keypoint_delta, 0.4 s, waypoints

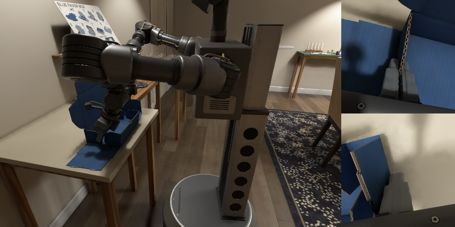R -231 435 998, -8 99 -9, 19 10 98, 0. L -292 449 702, -45 89 8, 17 0 98, 3. Base. Camera 1242, 0 43 90, 100 -1 0

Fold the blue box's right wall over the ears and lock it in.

R527490489438478465443491493 L500512500501500497502500506 B500500500
